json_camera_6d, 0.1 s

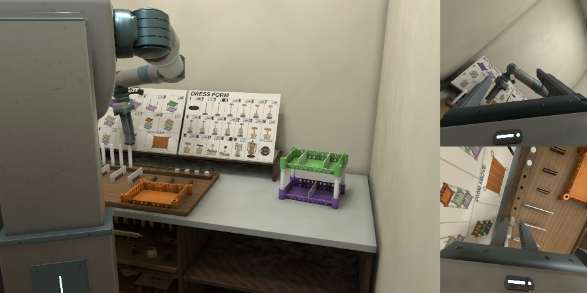R -391 -34 1770, 14 96 26, -13 28 -95, 30. L -586 -145 1470, 37 -60 71, 37 -61 -70, 128. Base. Camera 624, 0 -96 -28
{"right": {"position": [-0.391, -0.034, 1.770], "rotation": [0.981, -0.101, -0.167, -0.134, 0.275, -0.952], "gripper": 0.030}, "left": {"position": [-0.586, -0.145, 1.470], "rotation": [-0.851, -0.525, 0.000, 0.375, -0.608, -0.700], "gripper": 0.128}, "base": [0.000, 0.000, 0.000]}

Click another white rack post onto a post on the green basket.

{"right": {"position": [-0.397, -0.032, 1.774], "rotation": [0.983, -0.106, -0.149, -0.114, 0.282, -0.953], "gripper": 0.030}, "left": {"position": [-0.586, -0.145, 1.470], "rotation": [-0.850, -0.526, 0.000, 0.375, -0.607, -0.700], "gripper": 0.128}, "base": [0.000, 0.000, 0.000]}
